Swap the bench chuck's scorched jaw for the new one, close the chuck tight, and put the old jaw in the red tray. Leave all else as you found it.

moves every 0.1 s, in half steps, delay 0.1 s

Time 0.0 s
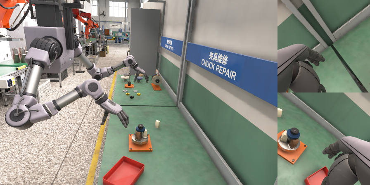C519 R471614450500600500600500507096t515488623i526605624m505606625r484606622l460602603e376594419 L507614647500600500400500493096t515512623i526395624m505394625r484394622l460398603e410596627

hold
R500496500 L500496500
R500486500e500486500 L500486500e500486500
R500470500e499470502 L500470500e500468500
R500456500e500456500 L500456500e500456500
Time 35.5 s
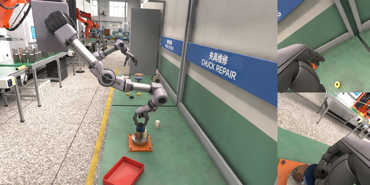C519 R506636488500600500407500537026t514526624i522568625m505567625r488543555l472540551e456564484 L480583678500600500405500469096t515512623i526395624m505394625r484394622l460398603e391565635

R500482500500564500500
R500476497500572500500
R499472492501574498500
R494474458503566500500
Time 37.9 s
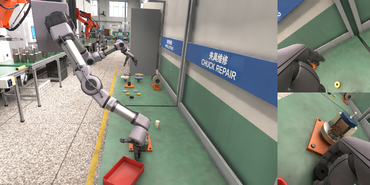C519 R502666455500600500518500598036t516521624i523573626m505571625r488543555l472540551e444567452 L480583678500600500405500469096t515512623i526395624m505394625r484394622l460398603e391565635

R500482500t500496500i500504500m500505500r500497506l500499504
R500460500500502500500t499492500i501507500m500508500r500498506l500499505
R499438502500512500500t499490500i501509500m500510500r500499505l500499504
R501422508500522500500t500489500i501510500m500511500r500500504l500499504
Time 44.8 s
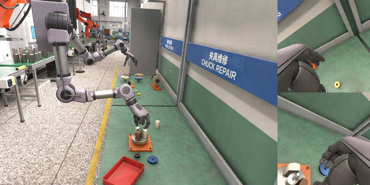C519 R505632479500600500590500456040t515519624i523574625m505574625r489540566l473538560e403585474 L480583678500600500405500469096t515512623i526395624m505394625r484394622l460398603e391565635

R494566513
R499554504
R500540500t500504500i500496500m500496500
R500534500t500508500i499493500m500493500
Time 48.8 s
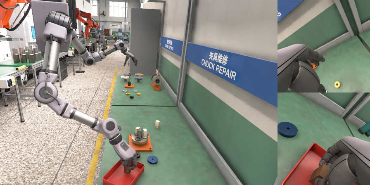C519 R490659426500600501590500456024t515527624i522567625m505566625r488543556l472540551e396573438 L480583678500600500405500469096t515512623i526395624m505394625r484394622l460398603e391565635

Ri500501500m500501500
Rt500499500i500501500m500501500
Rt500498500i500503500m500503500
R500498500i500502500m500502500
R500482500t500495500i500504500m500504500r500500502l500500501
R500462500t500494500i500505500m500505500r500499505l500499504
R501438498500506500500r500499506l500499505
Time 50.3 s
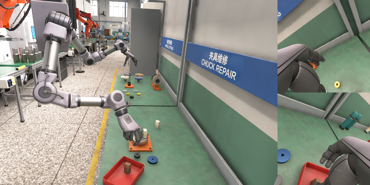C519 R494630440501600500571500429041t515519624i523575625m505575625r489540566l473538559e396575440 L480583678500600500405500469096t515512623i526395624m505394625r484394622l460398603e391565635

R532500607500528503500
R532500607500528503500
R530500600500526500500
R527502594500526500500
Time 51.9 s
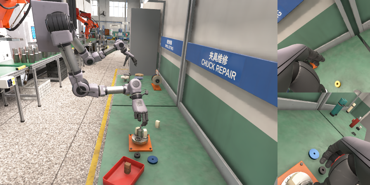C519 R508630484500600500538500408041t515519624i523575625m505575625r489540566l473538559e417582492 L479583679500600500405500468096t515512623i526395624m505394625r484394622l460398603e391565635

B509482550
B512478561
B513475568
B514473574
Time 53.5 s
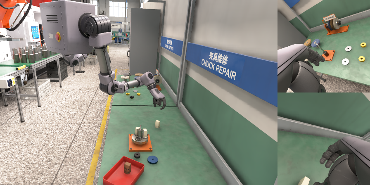C519 R538629542500600500579500439041t515519624i523575625m505575625r489540566l473538559e456582504 L416583696500600500434500425096t515512623i526395624m505394625r484394622l460398603e362565614

R501516497
R501538496
R502564493
R502580493500502500500
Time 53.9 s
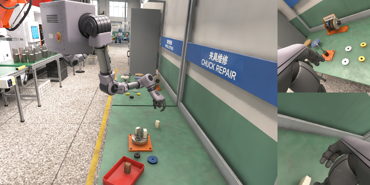C519 R539635541500600500579500439041t515519624i523575625m505575625r489540566l473538559e456583504 L416583696500600500434500425096t515512623i526395624m505394625r484394622l460398603e362565614

R504584492
R502582493
R501566496
R499550498t500501500i500499500m500499500
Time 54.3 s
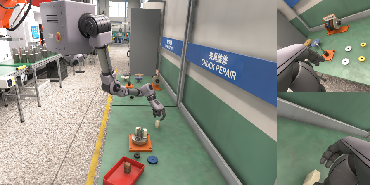C519 R539652540500600500579500438041t515519624i523575625m505575625r489540566l473538559e459582504 L416583696500600500434500425096t515512623i526395624m505394625r484394622l460398603e362565614

R502538499t500504500i500496500m500496500
R500530500t500508500i499492500m500492500
R500518500t500510500i499490500m500490500
Rt500502500i500499500m500499500
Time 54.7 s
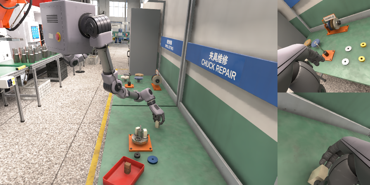C519 R539659540500600500579500438030t515524624i522569625m505569625r489540566l473538559e461581506 L416583696500600500434500425096t515512623i526395624m505394625r484394622l460398603e362565614

R500500500t501508498i500497499m500497499r500500498l500500498
Rt502516495i500494498m500494497r500500497
Rt502519495i499491498m500491497l500500497
Rr500500497
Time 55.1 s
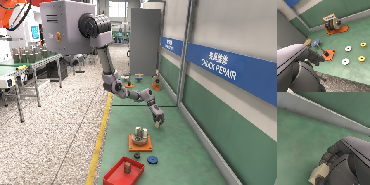C519 R539660540500600500579500438024t515529623i522567625m505567625r489540563l473538558e462581506 L416583696500600500434500425096t515512623i526395624m505394625r484394622l460398603e362565614

R499496498t501517495i499490497m500490497r500500497l500500498
R499486490i499489497l500500498
R496474476r500500497l500500498
R490472444500496500500
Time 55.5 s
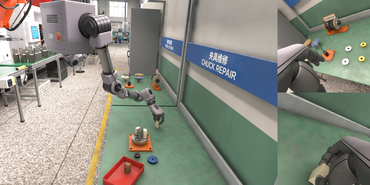C519 R539658538500600500579500438023t515529623i522567625m505567625r489540560l473538555e461582505 L416583696500600500434500425096t515512623i526395624m505394625r484394622l460398603e362565614

R482474413500494500500t502518495r500501497l500501498
R477476394500492500500
R478474391500492500500
R480474389500492500500i499491498r500501499l500501498
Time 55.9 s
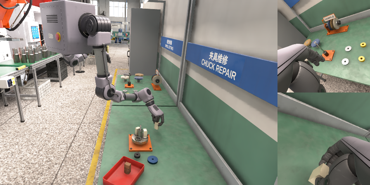C519 R535652521500600500581500442023t515529624i522566625m505566625r488541557l473539553e454585488 L416583696500600500434500425096t515512623i526395624m505394625r484394622l460398603e362565614

R480474389498494501500
R478474389498494501500
R478474391500492500500
R477476394500492500500
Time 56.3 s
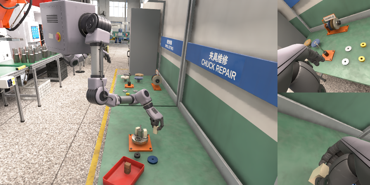C519 R531647498500600500584500446023t515529624i522567625m505566625r488542556l472539551e448582463 L416583696500600500434500425096t515512623i526395624m505394625r484394622l460398603e362565614

R475474393500492500500
R464474398500492500500
R450474413500490500500
R426482461500490500500
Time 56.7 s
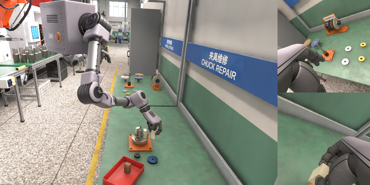C519 R524641476500600500587500451023t515529624i522567625m505566625r488542556l472539551e446570436 L416583696500600500434500425096t515512623i526395624m505394625r484394622l460398603e362565614

R409488511500490500500
R409498549500492500500
R424504555498494501500
R454518541
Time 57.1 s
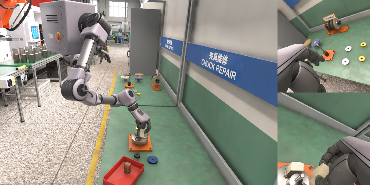C519 R507639478500600500590500457023t515529624i522567625m505566625r488542556l472539551e431565433 L416583696500600500434500425096t515512623i526395624m505394625r484394622l460398603e362565614

R481530519
R499522503
hold
R500502500
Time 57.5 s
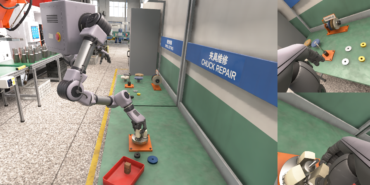C519 R503643482500600499591500458023t515529624i522567625m505566625r488542556l472539551e422569441 L416583696500600500434500425096t515512623i526395624m505394625r484394622l460398603e362565614

hold
hold
R499506498503500501500
R501514497504500501500
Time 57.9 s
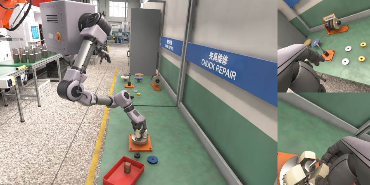C519 R503644482500600500591500458023t515529624i522567625m505566625r488542556l472539551e422569441 L416583696500600500434500425096t515512623i526395624m505394625r484394622l460398603e362565614

R501518497
R500518500
R498516501
R500514500
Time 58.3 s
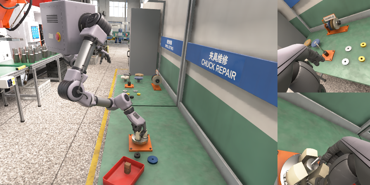C519 R503647482500600501591501458023t515529624i522567625m505566625r488542556l472539551e423569441 L416583696500600500434500425096t515512623i526395624m505394625r484394622l460398603e362565614

R500510500
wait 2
Rt501509498i500495499m500496499
Rt500501500i500499500m500499500
R500504500500498500500t500499500i500501500m500501500
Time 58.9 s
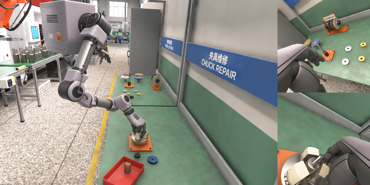C519 R503648482500600501591501458024t515528624i522566625m505566625r488542556l472539551e423569442 L416583696500600500434500425096t515512623i526395624m505394625r484394622l460398603e362565614

Ri500501500
R497502499500496500500t500500499i500501500m500501500
R499496498t500499500i500501500m500501500
R499480498t500495500i501505500m500505500
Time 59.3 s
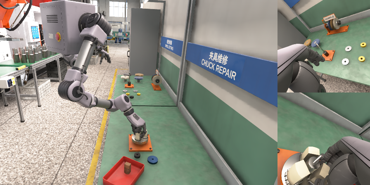C519 R503649482500600501592501460027t514526624i522568625m505568625r488542556l472539551e423569441 L416583696500600500434500425096t515512623i526395624m505394625r484394622l460398603e362565614

R500460500500498500500t500492500i501508500m500508500r500499505l500499504
R500438500500494500500i501506500m500506500r500498506l501498505
R504426494500488500500t501499500i500501500m500501500r500498506l501498505
R527434472500480500500t501498500i500501500m500502500r500499505l500499505
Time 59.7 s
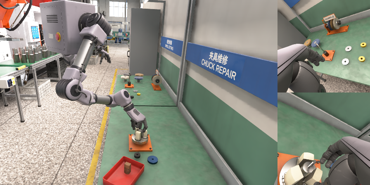C519 R503639482500600502593501463041t514519624i523575625m505575625r489540561l473538555e422567438 L416583696500600500434500425096t515512623i526395624m505394625r484394622l460398603e362565614

R546454449498474501500t500495500i500505500m500505500
R560486434498472501500t500491500i501509500m500509500
R561518431500474500500t500489500i501510500m500510500r500500501
R557548432500474500500t500490500i501510500m500510500
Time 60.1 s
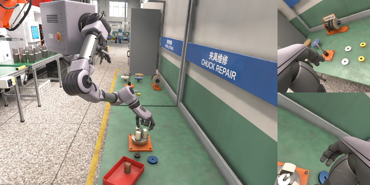C519 R512632471499600501598501480054t515513624i524581625m505581625r489540565l473537559e439553419 L416583696500600500434500425096t515512623i526395624m505394625r484394622l460398603e362565614

R553564438499474498500
R544570449499476498500i500503500
R539568458500480500500
R530556465500484500500
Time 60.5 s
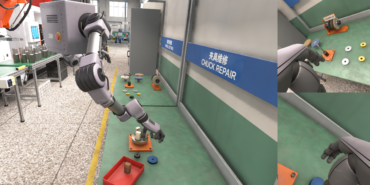C519 R523645459500600500600500498069t515505624i524589625m505589625r489540566l473537559e453546413 L416583696500600500434500425096t515512623i526395624m505394625r484394622l460398603e362565614

R520536477500488500500
R509518489
R503506497
hold
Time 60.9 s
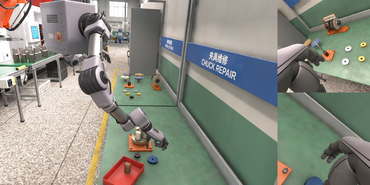C519 R526652455499600500600501505070t515505624i524589625m505589625r489540566l473537559e455549416 L416583696500600500434500425096t515512623i526395624m505394625r484394622l460398603e362565614

hold
B500500499
B500500492
B500500483
B500500479
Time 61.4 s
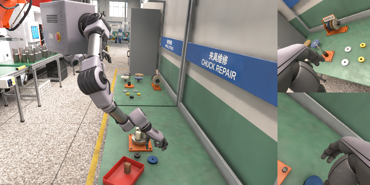C519 R526652453499600500600501504070t515505624i524589625m505589625r489540566l473537559e454549415 L418583696500600500433500426096t515512623i526395624m505394625r484394622l460398603e362565614

B500500487
hold
hold
hold
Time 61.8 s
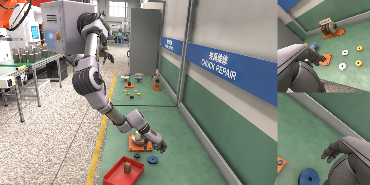C519 R524652449499600501600501500070t515505624i524589625m505589625r489540566l473537559e450549413 L424583695500600500431500428096t515512623i526395624m505394625r484394622l460398603e366565615

hold
R500516500
R500532500
R500542500
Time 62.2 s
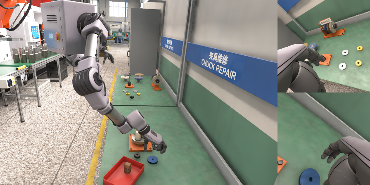C519 R524654449500600501600500501070t515505624i524589625m505589625r489540566l473537559e450550414 L424583695500600500431500428096t515512623i526395624m505394625r484394622l460398603e366565615

R500542500499500498500
R500542500
R498540501t500504500i500498500m500498500
R500530500t500508500i500495500m500495500
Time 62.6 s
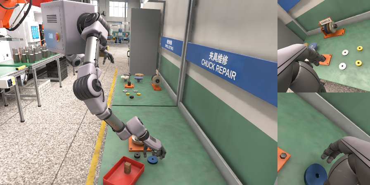C519 R524663449500600500600500501070t515505624i524589625m505589625r489540566l473537559e448558420 L424583695500600500431500428096t515512623i526395624m505394625r484394622l460398603e366565615

R501522497t500510500i499492500m500491500
Rt500506500i499490500m500490500
R500504500t500499500i500495500m500495500
Rt500500501i500500499m500501500
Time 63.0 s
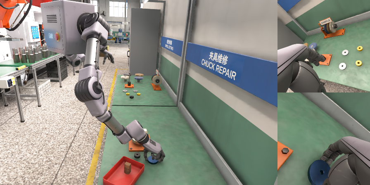C519 R524667449500600500600500501053t515512624i524581626m505581625r489540566l473537559e448562424 L424583695500600500431500428096t515512623i526395624m505394625r484394622l460398603e366565615

Rt501511500i500498500m500499500r500501499l500501499
Rt502520498i500494500m500493499r500500497l500500498
Rt502522496i499489499m500490498l500500497
R500498500i499488499m500489498r500500497
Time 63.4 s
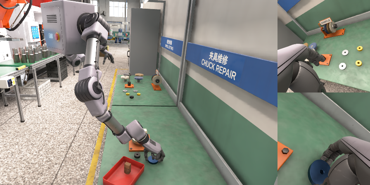C519 R524667449500600500600500501051t515515624i524581626m505581625r489540564l473538558e448562424 L424583695500600500431500428096t515512623i526395624m505394625r484394622l460398603e366565615

R498482505500496500500t501521496i499486498m500487497r500500497l500500498
R494464511500490500500l500500498
R487444528500474500500r500500497l500500498
R479432547500458500500l500501498
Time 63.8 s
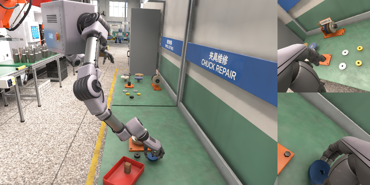C519 R523662451500600500600500505050t514515624i524580625m505580625r489540560l473537555e448559421 L424583695500600500431500428096t515512623i526395624m505394625r484394622l460398603e366565615

R474422559500448500500r500501497l500501498
R472420562500446500500
R472420562500444500500
R473420564501442502500r500501499l500501499
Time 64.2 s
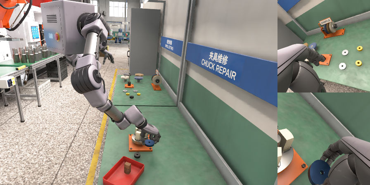C519 R518646463501600500591500541050t514515624i523580625m505580625r488541557l473538553e450547412 L424583695500600500431500428096t515512623i526395624m505394625r484394622l460398603e366565615

R470424567501442502500
R470432567500444500500
R474454561500450500500r500501499l500501499
R482482548501462502500
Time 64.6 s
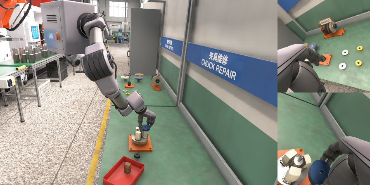C519 R511631476501600499567500574050t514515624i523580625m505580625r488542556l472539552e463532405 L424583695500600500431500428096t515512623i526395624m505394625r484394622l460398603e366565615

R480496544503468501500
R481500539500470500500
R484508536500474500500
R486514531500480500500
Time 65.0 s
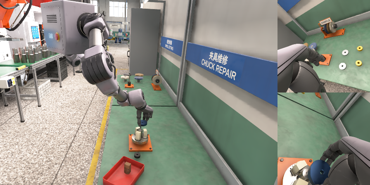C519 R508630485500600500548500588050t514515624i523580625m505580625r488543556l472540551e462535406 L424583695500600500431500428096t515512623i526395624m505394625r484394622l460398603e366565615

R490512519500488500500
hold
hold
hold
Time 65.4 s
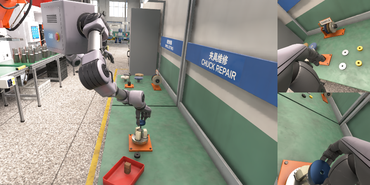C519 R506632488500600500542500591050t514515624i523580625m505580625r488543556l472540551e458541409 L424583695500600500431500428096t515512623i526395624m505394625r484394622l460398603e366565615

hold
R501510497
R501520497
R499524498
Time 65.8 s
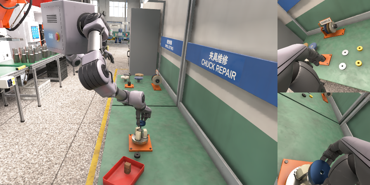C519 R506633488500600500542500591050t514515624i523580625m505580625r488543556l472540551e458542409 L424583695500600500431500428096t515512623i526395624m505394625r484394622l460398603e366565615

R500524500
R500526500
R500528500
R500528500
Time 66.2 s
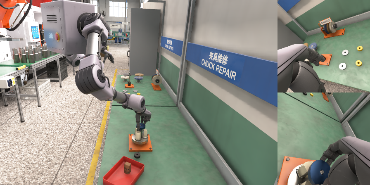C519 R506639488500600500542500591050t514515624i523580625m505580625r488543556l472540551e454547412 L424583695500600500431500428096t515512623i526395624m505394625r484394622l460398603e366565615

R500526500t502517498i499491499m500491498
R500516500500498500500t501506500i500497500m500497500
Rt500499500i500501500m500501500
hold
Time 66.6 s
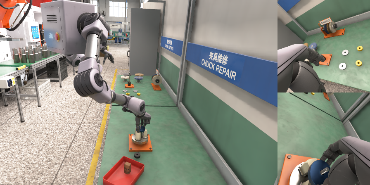C519 R506643488500600500541500591052t514513625i524580625m505580625r488543556l472540551e451551415 L424583695500600500431500428096t515512623i526395624m505394625r484394622l460398603e366565615

Ri500501500m500501500
Rt500500499i500501500m500501500
Rt500498500i500503500m500503500
R500498500
R500482500t500495500i500504500m500504500r500499502l500499502
R500464500500504500500t501503500i500498500m500498500r500497510l501497509
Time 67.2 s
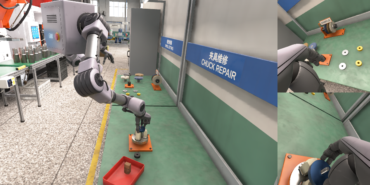C519 R506643488500600500541500591059t514510624i524584625m505584625r488543556l472540551e451551415 L424583695500600500431500428096t515512623i526395624m505394625r484394622l460398603e366565615

R502448499500526500500t501506500i500495500m500495500l501498508
R499442498500548500500t501506500r500499507
R495444487500566500500t500504500i500495500m500495500
R496456472500574500500t500504500i500498500m500498500
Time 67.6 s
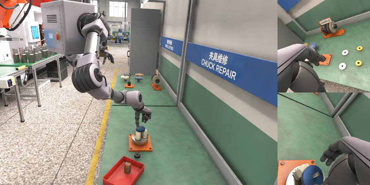C519 R506632488500600500561500579051t515515624i524580625m505580625r489540565l473538559e451546411 L424583695500600500431500428096t515512623i526395624m505394625r484394622l460398603e366565615

R495474453499574498500t500499500
R491490437499574498500t500502500i500498500m500498500
R488510425499564498500t500509499i500495500m500495499r500500498l500500499
R490532424500550500500t500501500i500499500m500499500r500500501l500500501
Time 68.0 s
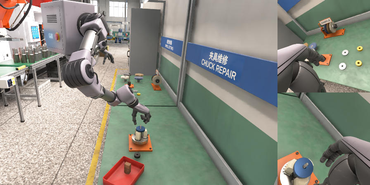C519 R505627477500600500592500539046t515517624i523578625m505577625r489540566l473538559e444541408 L424583695500600500431500428096t515512623i526395624m505394625r484394622l460398603e366565615

R492556428500536500500t500498500r500500501l500500501
R492574435500524500500
R491578443500516500500
R493576447500512500500
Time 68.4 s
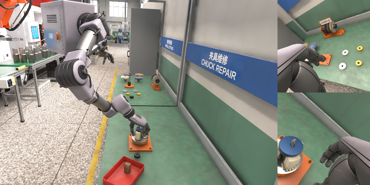C519 R503640463500600500599500516045t515517624i523577625m505577625r489540566l473538560e438541408 L424583695500600500431500428096t515512623i526395624m505394625r484394622l460398603e366565615

R495558459500510500500t500499500
R497542471500508500500
R499522485
hold
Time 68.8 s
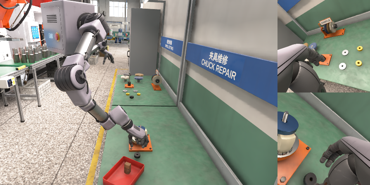C519 R502651455500600500600500509046t515516624i523577625m505577625r489540566l473538560e435547412 L424583695500600500431500428096t515512623i526395624m505394625r484394622l460398603e366565615

hold
R500498500
R500500500
R500514500
R503530501
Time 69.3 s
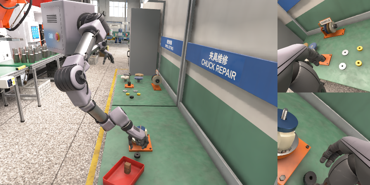C519 R502651455500600500600500509046t515516624i523577625m505577625r489540566l473538560e435547412 L424583695500600500431500428096t515512623i526395624m505394625r484394622l460398603e366565615

R501540502
R502544499
R499542498
R500538500t500501500i500499500m500499500
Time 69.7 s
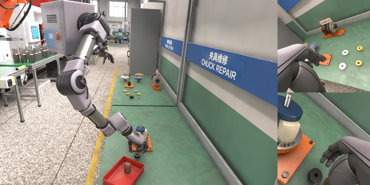C519 R502660455500600500600500509046t515516624i523577625m505577625r489540566l473538560e434553417 L424583695500600500431500428096t515512623i526395624m505394625r484394622l460398603e366565615

R500532500t500505500i500495500m500495500
R500524500t500508500i499492500m500492500
R499512498t500510500i499490500m500490500
R500504500t500501500i500499500m500499500l500500499
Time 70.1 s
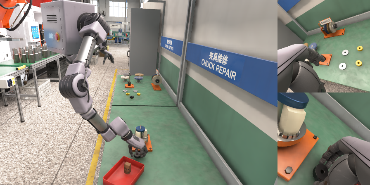C519 R502666455500600500600500509034t515522624i523571625m505571625r489540566l473538560e434558421 L424583695500600500431500428096t515512623i526395624m505394625r484394622l460398603e366565615

Rt501506499i500497499m500497499r500500498l500500498
Rt501515496i500494498m500494497r500500497l500500497
Rt502521494i499489497m500490496r500500497
Rm500491497r500500497l500500498
